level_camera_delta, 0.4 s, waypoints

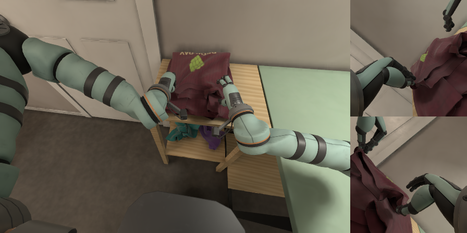R 146 378 335, -9 67 73, -8 -74 67, 52, tips 13 7 105, 18 72 105, 3 72 105. L -22 369 357, 10 85 52, -16 53 -83, 0, tips 11 -34 105, 18 -40 105, 3 -40 107. Base. Camera 476, -3 85 53, 100 3 0

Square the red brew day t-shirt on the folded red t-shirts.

R497504548501500500501t500499500i500500500m500500500 L500500500t507467482i496520488m501513492
